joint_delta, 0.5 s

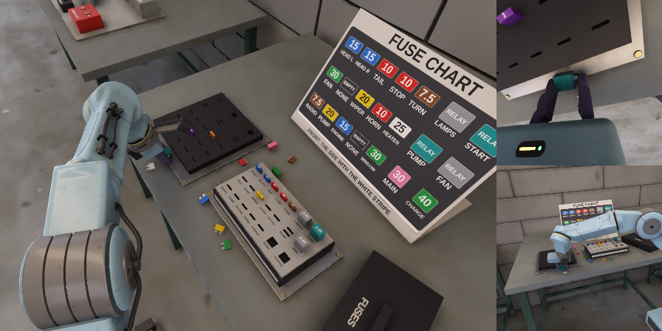R joints -65 41 2 63 -45 81 -119, 374 570 13, 35 0 -94, -17 -98 -6, 32. Torso joints 312. Base. Camera 253 67 585, 37 51 -78, 82 -57 2

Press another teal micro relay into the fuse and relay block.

R519377499683528426477494 T501 B500500500
